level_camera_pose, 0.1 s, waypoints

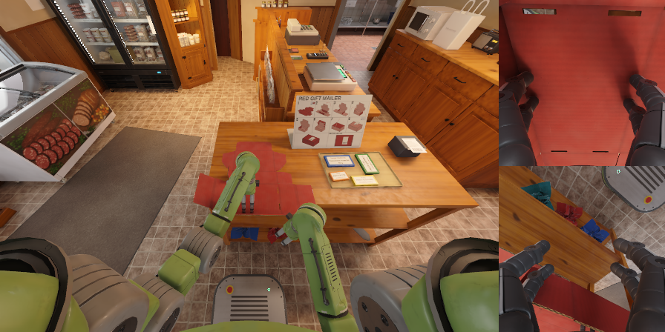R 171 713 222, 0 98 19, -81 11 -57, 80, tips 18 -48 147, 18 48 147, -18 48 147, -18 -48 147. L -6 722 385, 1 100 0, 2 0 100, 122, tips 18 68 147, 18 -69 146, -18 -69 147, -18 68 147. Base. Head 0 52. Camera 1597, 0 78 62, 100 0 0
R543678306500598519419511443080t500500500i500500500m500500500r500500500 L499680346501600500502500600122t500500500i500500500m500500500r500500500 B500500500 E500500

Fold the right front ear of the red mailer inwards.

R545677310500598519428513432080m500501500r500499500 L498684346500600501501499600107t500499499i500508502m500505501 E502500
